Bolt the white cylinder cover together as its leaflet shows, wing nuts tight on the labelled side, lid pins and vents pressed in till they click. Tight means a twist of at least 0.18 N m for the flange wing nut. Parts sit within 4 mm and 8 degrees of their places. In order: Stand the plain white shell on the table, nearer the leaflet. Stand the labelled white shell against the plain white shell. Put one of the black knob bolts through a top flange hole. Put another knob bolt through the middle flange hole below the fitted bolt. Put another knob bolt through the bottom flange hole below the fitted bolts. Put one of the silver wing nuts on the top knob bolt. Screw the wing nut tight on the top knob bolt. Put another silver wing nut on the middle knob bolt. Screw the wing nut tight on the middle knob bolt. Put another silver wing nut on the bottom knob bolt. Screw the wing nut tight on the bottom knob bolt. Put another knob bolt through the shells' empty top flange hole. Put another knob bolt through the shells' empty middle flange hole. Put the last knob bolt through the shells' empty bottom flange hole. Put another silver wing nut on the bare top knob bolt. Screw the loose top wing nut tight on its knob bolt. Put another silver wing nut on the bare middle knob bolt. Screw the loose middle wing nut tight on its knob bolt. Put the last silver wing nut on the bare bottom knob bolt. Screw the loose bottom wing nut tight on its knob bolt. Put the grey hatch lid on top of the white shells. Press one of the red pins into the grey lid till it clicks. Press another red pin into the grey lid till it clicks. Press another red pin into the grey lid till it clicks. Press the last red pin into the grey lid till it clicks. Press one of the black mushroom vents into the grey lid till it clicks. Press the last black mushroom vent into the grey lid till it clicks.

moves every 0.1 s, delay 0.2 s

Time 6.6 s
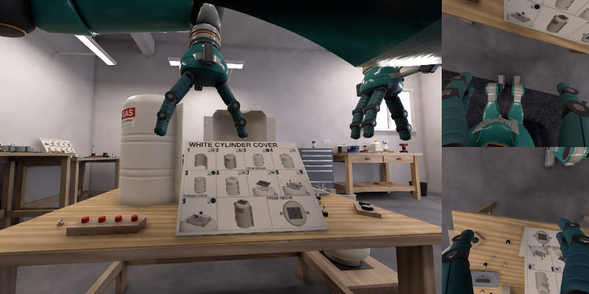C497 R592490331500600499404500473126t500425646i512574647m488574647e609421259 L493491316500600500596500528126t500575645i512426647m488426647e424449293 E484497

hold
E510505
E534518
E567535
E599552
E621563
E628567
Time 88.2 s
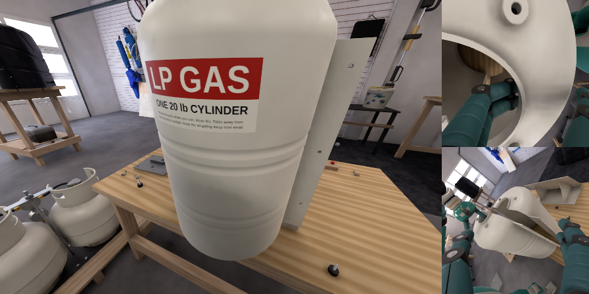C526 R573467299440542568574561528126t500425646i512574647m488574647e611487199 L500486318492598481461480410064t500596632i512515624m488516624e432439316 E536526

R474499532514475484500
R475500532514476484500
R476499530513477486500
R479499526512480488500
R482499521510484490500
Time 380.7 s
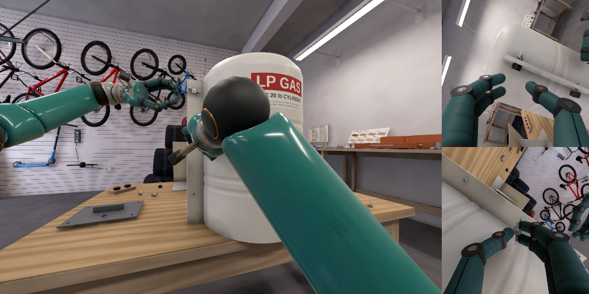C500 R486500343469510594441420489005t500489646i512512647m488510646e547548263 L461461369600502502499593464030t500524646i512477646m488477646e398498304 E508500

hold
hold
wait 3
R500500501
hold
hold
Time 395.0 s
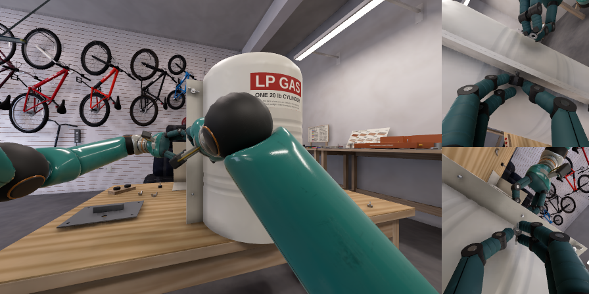C500 R487500343470505595444418487005t500489645i512512647m488510646e548551259 L476502370598501481492593463010t500517645i512484647m488495646e414512307 E508500

Lt500477488i500529486
L501500499500501500500t500481491i500529487m500507497
L501500497t500487494i500525489m500503499
L502500497t500493497i500520492m500498501
L501500497500501500500t500494498i500518493m500497501
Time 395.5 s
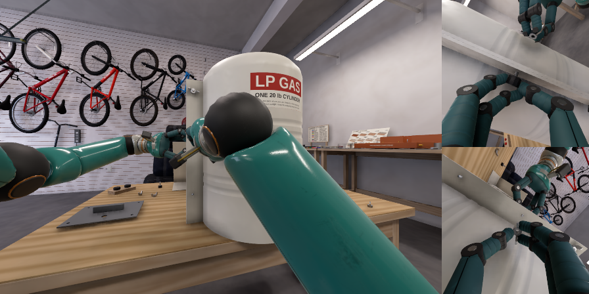C500 R487500343470505595444418487005t500489645i512512647m488510646e548551259 L476502369598501481492593464001t500512643i512482647m488505640e414512307 E508500

L501500497m500498501e496499499
hold
hold
hold
hold
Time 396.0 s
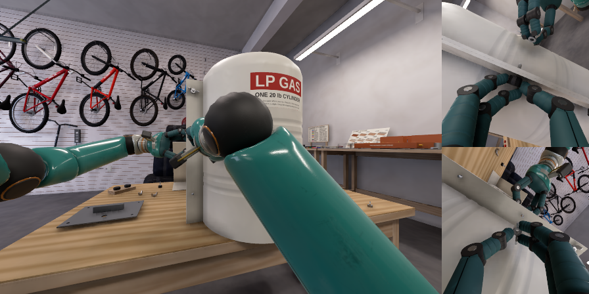C500 R487500343470505595444418487005t500489645i512512647m488510646e548551259 L476502368598501480492593464004t500514644i512483647m488503642e413512306 E508500

hold
R497499504
R494498509
R491498514500501500500
R490497517
R491498517
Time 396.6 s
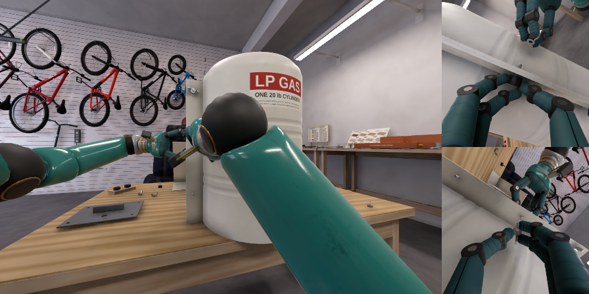C500 R486499345470506595444418487005t500489645i512512647m488510646e547550260 L476502368598501480492593464004t500514644i512483647m488503642e413512306 E508500

R492498515
R495499511
R498500506
R499500503
hold
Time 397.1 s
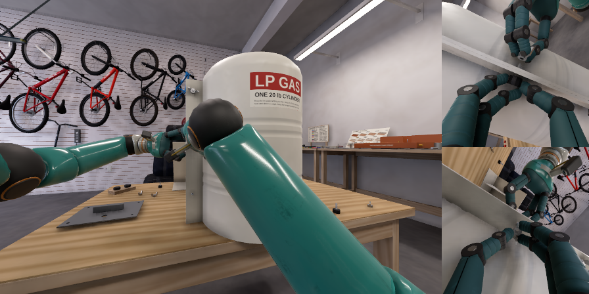C500 R481498354471506596444418488005t500489645i512512647m488510646e543546265 L476502368598501480492593464004t500514644i512483647m488503642e413512306 E508500

hold
hold
hold
hold
hold
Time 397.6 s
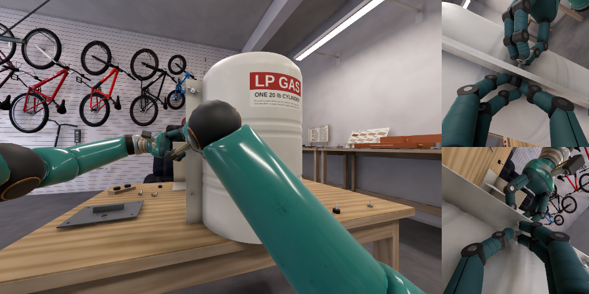C500 R481498354471505595444418488005t500489645i512512647m488510646e543546266 L476502368598501480492593464004t500514644i512483647m488503642e413512306 E508500

hold
R499501501
R498501503
R498500503
R499499503
Li500518492m500501500
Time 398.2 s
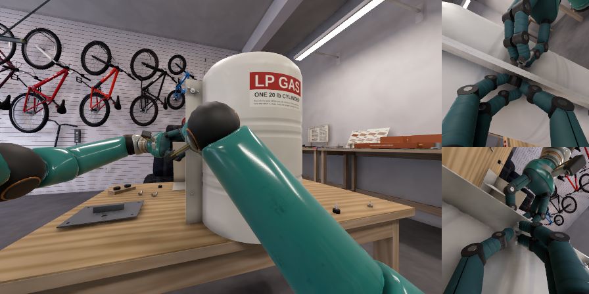C500 R481499355471505595444418488005t500489645i512512647m488510646e543545266 L476502368598501480492593464004t500514644i512483647m488503642e413512306 E508500

R500500501
hold
hold
R500500502
R499500504
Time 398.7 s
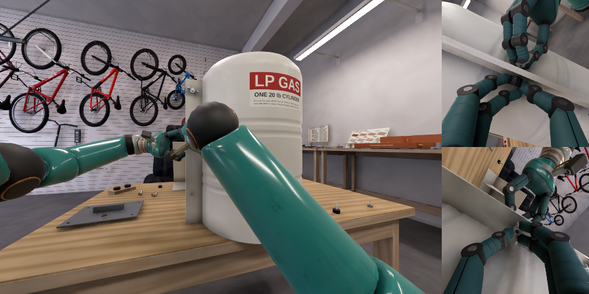C500 R480498356471505595444418488005t500489645i512512647m488510646e542545267 L476502368598501480492593464004t500514644i512483647m488503642e413512306 E508500

R499500504499501501500
R499500504498500504500
R499501503497500510500
R499501501496500514500
R500501500495500516500
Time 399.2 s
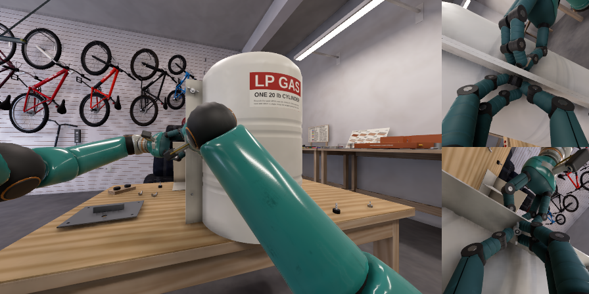C500 R480498358471506595448415489005t500489645i512512647m488510646e541544267 L476502368598501480492593464004t500514644i512484646m488504642e413512306 E508500

R500501500494500517500
R500501500494500517500
R500501500495500516500
R500501500496500514500e494501494
R500501500496500511500e500500499
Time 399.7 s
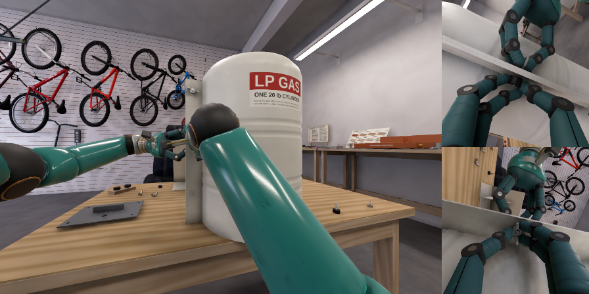C500 R480499358469506595477403499005t500489645i512512647m488511646e535546262 L476502368598501480492593464003t500514644i512484646m488504642e413512306 E508500

R500501500498500506500 Lt500490497i500519492m500501499
Rt500503499m500497499
hold
R500500501 Lt500487495i500522491m500503499
Rt500504498 Lt500485493i500524489m500505497
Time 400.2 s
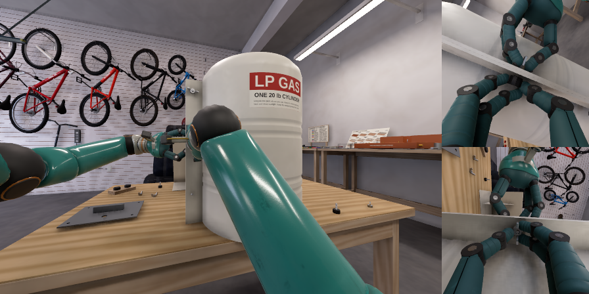C500 R480499358468506594490401503005t500489645i512512647m488511646e534546260 L476502368598501480492593464003t500514644i512483647m488504641e413512306 E508500

Rt500502499i500497499m500498500 Lt500482491i500526487m500507496
Rt500501500i500501500m500501500
Rt500499500i500502500m500502500 Lt500482492i500527487
Rt500497500i500503500m500503500
Rt500496500i500504500m500504500
Rt500493500i500506500m500505500
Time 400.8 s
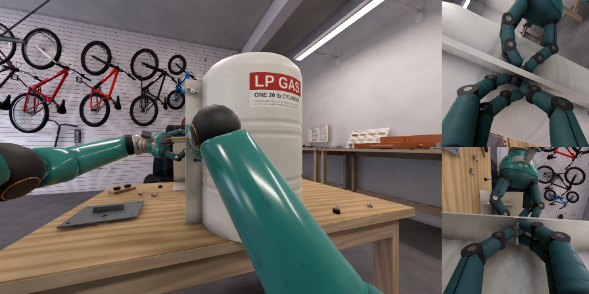C500 R480499358468506594490401503007t500488646i512513647m488512646e534546260 L476502368598501480492593464001t500513644i512483647m488506640e413512306 E508500

Rt500495500
Ri500501500
hold
Rm500501500
hold
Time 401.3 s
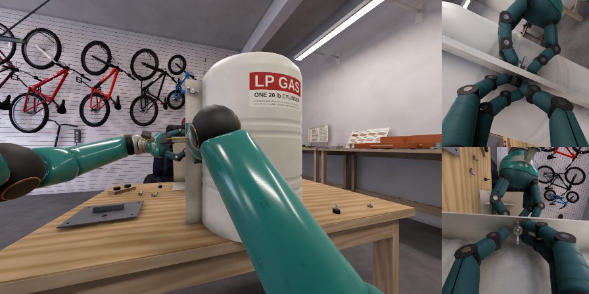C500 R480499358468506594490401503020t500481646i512519647m488517646e534546260 L476502368598501480492593464001t500513644i512483647m488506640e413512306 E508500

hold
R501500498
R502500495
R503500491499500501500
R503501487
R503505485499502503500e501507488
R504510483497504506500e503508486
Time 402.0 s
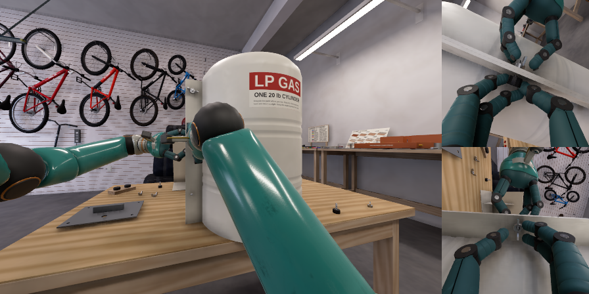C500 R481499355468506594491401504020t500481646i512518647m488518646e534547259 L476502368598501479492593464001t500513644i512483647m488506640e413512306 E508500

R503511484496504507500e502507486
R502508488497503506500
R501506493498502504500
R500503497500501502500
hold
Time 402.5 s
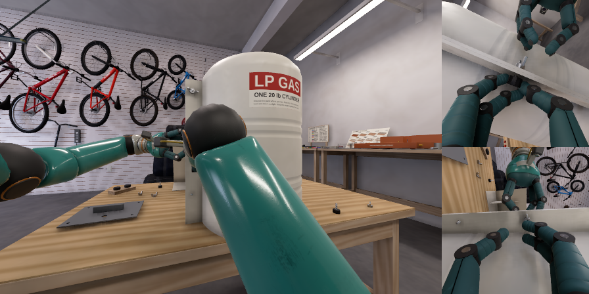C500 R482504347472508596501400509020t500481646i512518647m488518646e534550251 L476502368598501480492593464001t500513644i512483647m488506640e413512306 E508500

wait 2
Rt500502500m500500501
Rt500514501i500495502m500498503
Rt500533498i500500507m500495507
Rt500549489i500493507m500493507
Rt500543485i500494505m500493504
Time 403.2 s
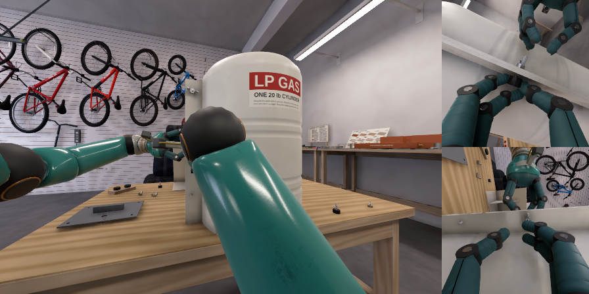C500 R482504347473508596502400509016t500485646i512518647m488518648e534551250 L476502368598501479492593464001t500513644i512483647m488506640e413512306 E508500

Rt500526486i500493502m500494501
Rt500519487i500492500m500493500
Rt500516490i500492499m500492500
Ri500493499m500492500
R500500501500500497500t500515490m500493499
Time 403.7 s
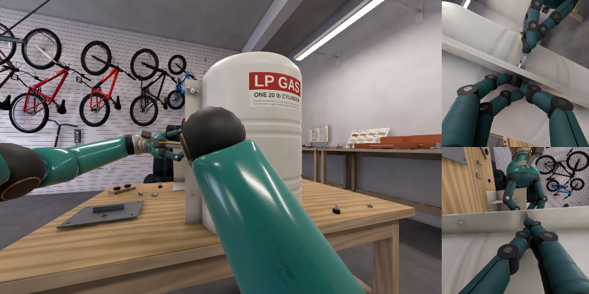C500 R482504347473508596502400509000t500520644i512522657m488522657e534551250 L476502368598501479492593464001t500513644i512483647m488506640e413512306 E508500

R502499506505500480500t500514491m500493499
R505498510510500463500
R507497509512501455500m500492499
R507496505512501454500e532489534 Li500529486m500506497
R507495502512500454500 Lt500479490i500531484m500508496
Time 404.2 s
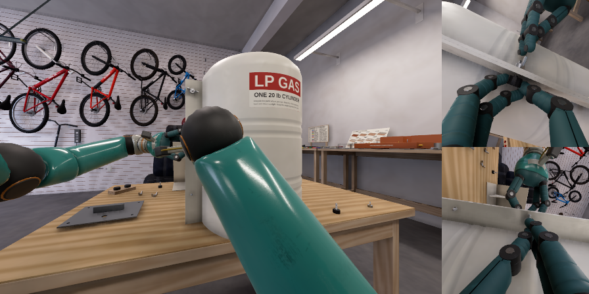C500 R483504349475508597473404501000t500522643i512523657m488524657e539550257 L476502368598501480492593464001t500513644i512483647m488506640e413512306 E508500

R507494502512500455500 Lt500477489i500532483m500509495
R504492501512500455500 Lt500477488
R503492501511500458500
R502495501507500474500
hold
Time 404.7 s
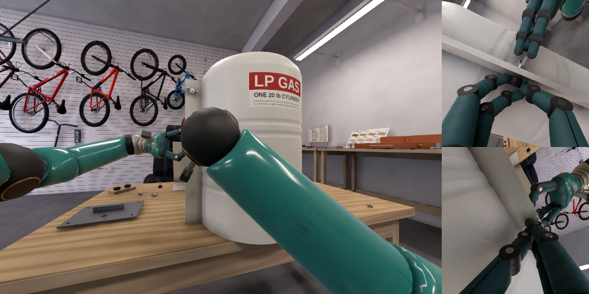C500 R486501350482503598409462484000t500522643i512524657m488524657e555542274 L476502368598501480492593464000t500513644i512484647m488507640e413512306 E508500

R500500500500500499500
hold
hold
R496501502
R493501505498500503500e495497504
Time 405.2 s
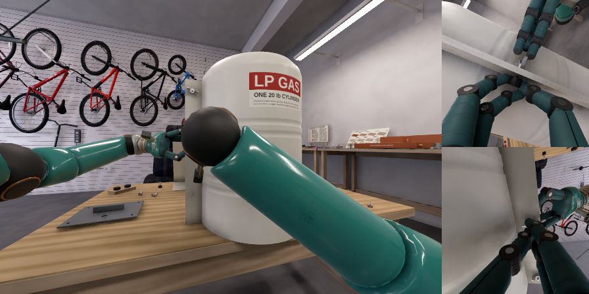C500 R487499351482501598403485482000t500522643i512524657m488524657e559539278 L476502368598501480492593464000t500513644i512484646m488507640e413512306 E508500

R493503507494500519500
R495506507490500536500
R496508504488500543500
R496507501488500545500
R495505500488500544500m500491499
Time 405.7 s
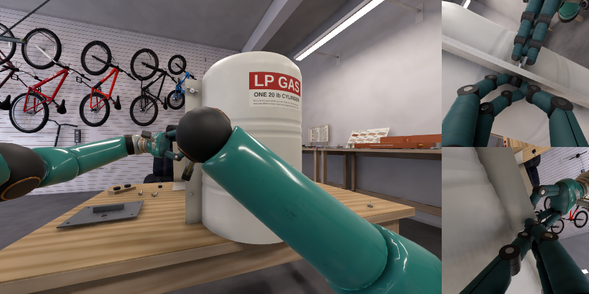C500 R484501353481504598411457485000t500522643i512524657m488524657e553541275 L476502368598501479492593464000t500513644i512484647m488507640e413512306 E508500

R495504499488500544500e473510474
R494503499488501545500e472507473
R494502500489501542500i500491499e477504478
R497501500493500526500e489502489
R500500500498500509500
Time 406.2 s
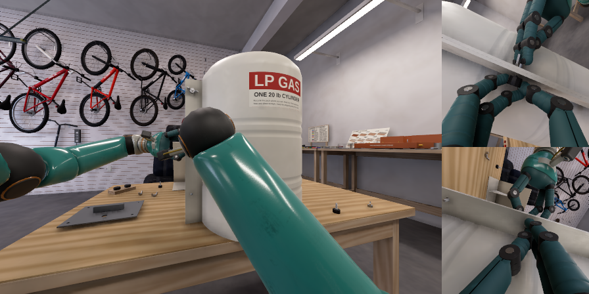C500 R481504353475509596475403503000t500522643i512523657m488524657e537548259 L476502368598501480492593463000t500513644i512484647m488508640e413512306 E508500

R501500501i500492499
hold
R502500500501500495500
R506499497506500478500 Lt500478489i500533482
R510498494511500460500
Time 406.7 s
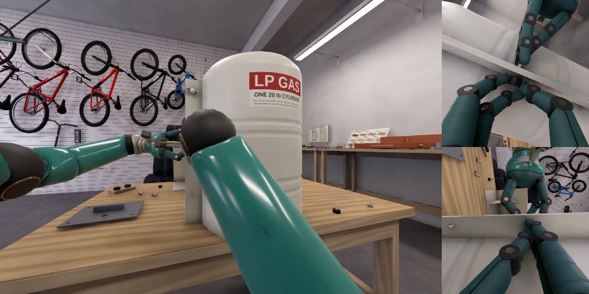C500 R480504353473509596499400509000t500522643i512523657m488524657e534548256 L476502368598501480492593464000t500513644i512484647m488508640e413512306 E508500

R510496492514500451500e536494528
R509495493514500449500e536489530
R507494496514500449500e533483531
R505492499514500450500e529479532
R503492500513500450500e525475532
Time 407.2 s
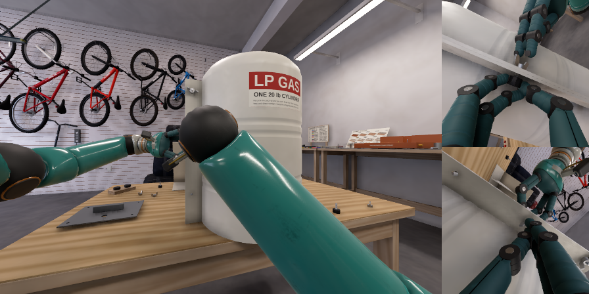C500 R484502350479507598434426491000t500522643i512524657m488524657e549546268 L476502368598501480492593464000t500513644i512484646m488508640e413512306 E508500

R501491500513500449500e524471531
R500491500514500449500e521468529
R498491499514500450500e519467528
R496491499513500450500e515464526
R495491499513500450500e513462524
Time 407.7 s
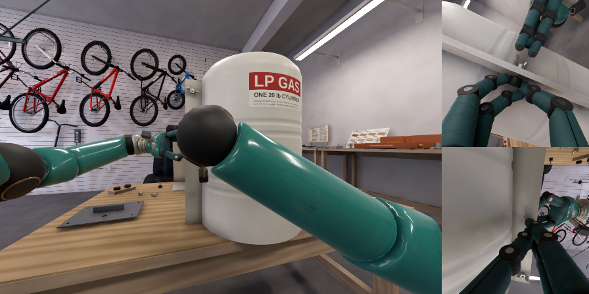C500 R486498349482498598403517482000t500522643i512524657m488524657e563532285 L476502368598501479492593464000t500513644i512484646m488508640e413512306 E508500

R494493499513500450500e511461522
R493495499513500450500e508459520
R493496499513500450500e505458518
R492498498514500449500e503457515
R492500499514500449500e500456513
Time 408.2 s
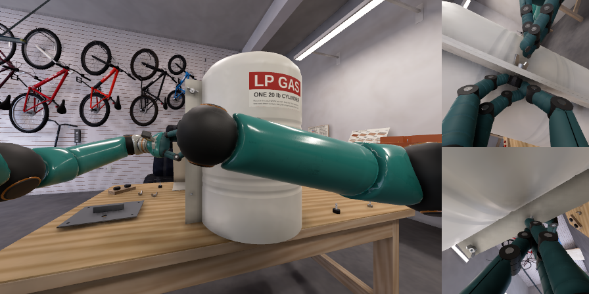C500 R482494349476491597460592499000t500522643i512524657m488524657e570510298 L476502368598501479492593464000t500513644i512484646m488508640e413512306 E508500

R493500500512501453500
R496501500507501471500
R499500500502500490500
hold
hold
